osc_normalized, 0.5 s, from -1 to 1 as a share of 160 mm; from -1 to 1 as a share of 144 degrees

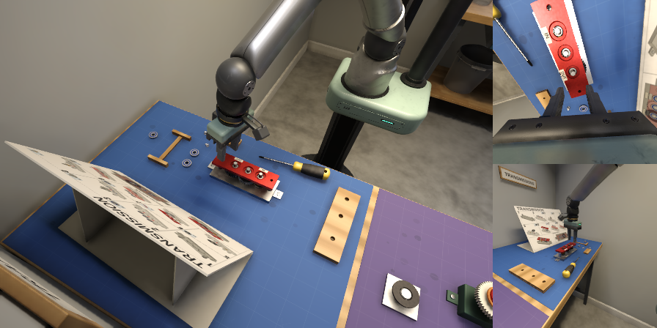R 571 -249 949, 0 -8 -100, 97 -23 2, 39. Camera 977 -17 1496, -56 -25 -79, -45 89 5

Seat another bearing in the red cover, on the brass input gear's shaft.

[-0.056, -0.585, -0.144, 0.028, -0.006, -0.164, 0.29]
